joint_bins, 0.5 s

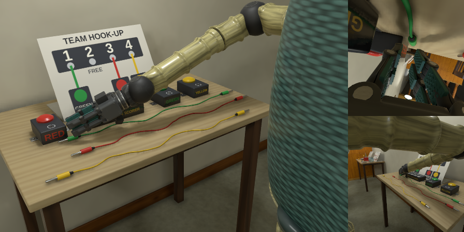R joints 87 15 69 99 -1 12 89, 709 327 49, 27 89 -38, -96 29 1, 25. Torso joints 588. Camera -206 616 513, 73 -53 -43, -60 -80 -1

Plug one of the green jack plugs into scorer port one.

122 128 129 126 124 128 126 57 128
